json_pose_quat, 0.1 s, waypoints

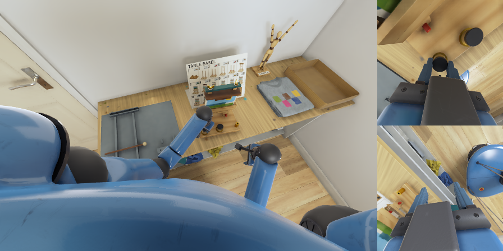R 360 -244 854, 25 -2 -97, -97 2 -25, 66. L 497 -2 813, 19 -9 -98, -44 -90 0, 37. Base. Camera 94 14 1558, 47 10 -88, 21 -98 0
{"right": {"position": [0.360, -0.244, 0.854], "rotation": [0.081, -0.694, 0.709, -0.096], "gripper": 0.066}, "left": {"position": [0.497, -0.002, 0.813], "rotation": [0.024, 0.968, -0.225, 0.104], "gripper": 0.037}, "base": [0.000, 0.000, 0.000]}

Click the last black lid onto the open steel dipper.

{"right": {"position": [0.360, -0.245, 0.855], "rotation": [0.081, -0.694, 0.709, -0.094]}, "left": {"position": [0.497, -0.002, 0.812], "rotation": [0.020, 0.969, -0.227, 0.100], "gripper": 0.028}}
